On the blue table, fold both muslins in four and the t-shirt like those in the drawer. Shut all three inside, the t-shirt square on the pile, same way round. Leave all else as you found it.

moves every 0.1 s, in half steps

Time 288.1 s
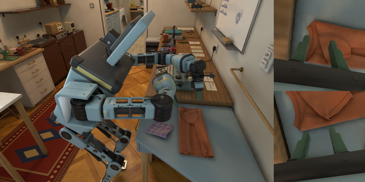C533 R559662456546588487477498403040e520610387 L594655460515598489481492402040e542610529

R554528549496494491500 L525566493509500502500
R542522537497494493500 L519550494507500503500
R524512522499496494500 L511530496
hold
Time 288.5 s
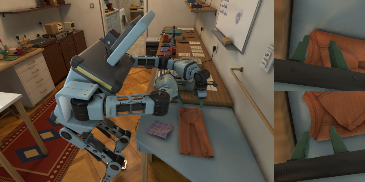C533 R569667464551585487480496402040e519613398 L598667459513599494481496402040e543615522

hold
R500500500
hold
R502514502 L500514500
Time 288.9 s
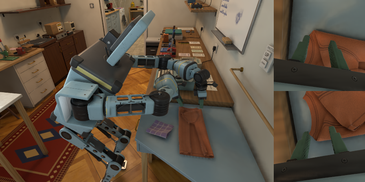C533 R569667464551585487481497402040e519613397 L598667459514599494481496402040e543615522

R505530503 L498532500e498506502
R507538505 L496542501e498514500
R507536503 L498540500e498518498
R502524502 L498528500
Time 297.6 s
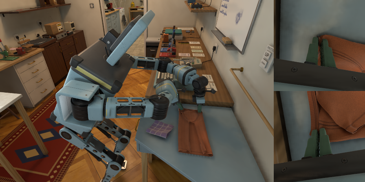C533 R570677463552585487481497402004e518618397 L597677457514599494481497402007e543619520

R499486492 L499486492
R500474488 L497474486
R497464484 L497464482
R496460478 L496460478
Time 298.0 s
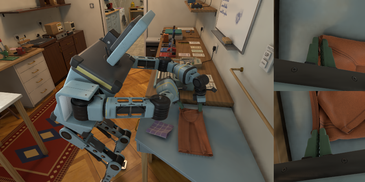C533 R569672460551585487481497402004e519616394 L597672454514599494480497402006e543617519

R494462471 L497460472
R494462469 L496462468
R494462469 L494464469
R494462469502502500500 L494462469502500500500
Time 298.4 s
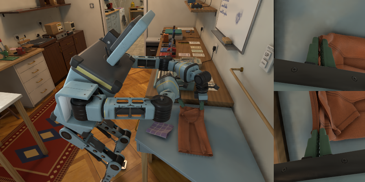C533 R568663454551585487481497402004e520611386 L596664448514599494480497402006e544613514

R494464469 L494462469504500499500e504472467
R494466471502500500500 L494466471504500499500
R495470472504500499500e500480465 L495470474
R496476478 L496476478502500500500
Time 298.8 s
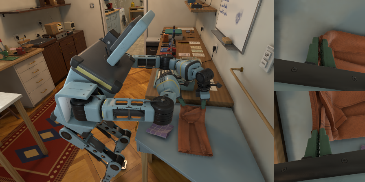C533 R567656447552585489481499402004e520608378 L594656441514599496481499402006e545608507

R497482484 L497484484
L500490490
R500498498
L500500500
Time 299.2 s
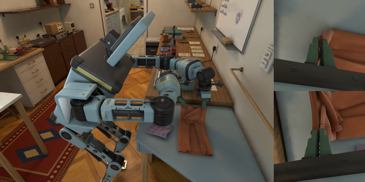C533 R566653445552585489480500402004e520606376 L594654439514599497481500402006e545607505

hold
R500500498
R499492492 L499492492
R497482482 L497482482
R494472471 L494472471
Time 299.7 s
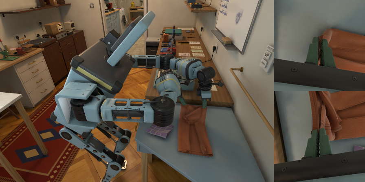C533 R566651443552585489480500402004e519605374 L593652437514599497480500402006e545606503

R493468463 L493466463
R492470457 L491468455
R491476453e490486455 L491478455
R491486453e487488454 L491488453
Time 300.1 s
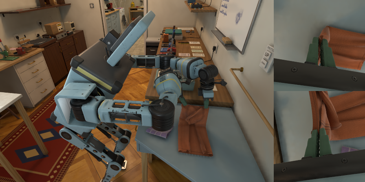C533 R564645434552585489481500402004e517602365 L592645428514599497481500402006e543603494

R491494453e484492450 L493492450
R490498449 L492496449
R490498449 L491498451
R492500459 L492500459
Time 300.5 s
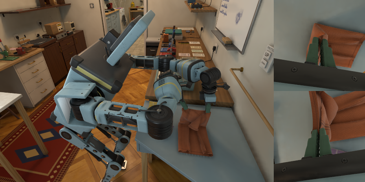C533 R562644423552585490480500402004e514601354 L589644417514599497480500402006e540601482

R493500473 L495500472
R497500486 L497500486
R499500496
hold
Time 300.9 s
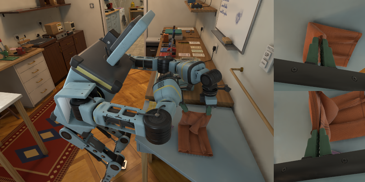C533 R561644419552585489480500402004e512602350 L589644413514599497481500402006e538601477

hold
hold
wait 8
R500500502 L501500504 B500499500
R501500506 L501500506 B500497500
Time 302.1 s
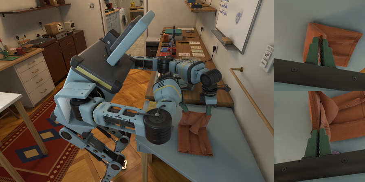C533 R561644419552585489480500402004e512602350 L589644413514599497481500402006e538601478

R501500508 L501500508 B500496500
R502500510 L501500508 B500495500
R503500514 L502500512 B500493500
R503500516 L503500516 B500492500
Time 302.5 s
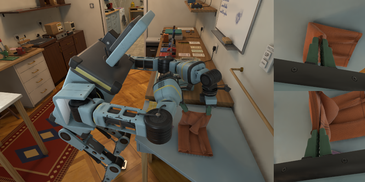C533 R561644419552585489480500402004e513602350 L589644413514599497481500402006e539601478

R503500516 L505500517 B500491500
R504500520 L503500518e508494519 B500490500
R504500522 L504500522 B500489500
R504498522 L504498524 B500488500
